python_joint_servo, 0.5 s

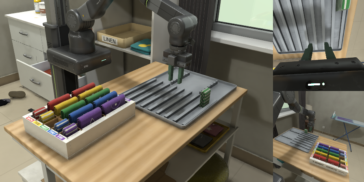R joints -3 60 51 0 70 91, 730 -36 150, -1 -1 -100, 100 2 -1, 34. Torso joints 471. Base. Camera 1324 -944 638, -59 66 -45, 74 67 1
arm.servo_j([-0.046, 1.050, 0.884, -0.006, 1.215, 1.594])
arm.gripper.move(0.034)
torso.move(0.471)
base.move(0.000, 0.000, 0.000)

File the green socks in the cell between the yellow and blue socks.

arm.servo_j([-0.172, 1.249, 0.469, -0.003, 1.421, 1.726])
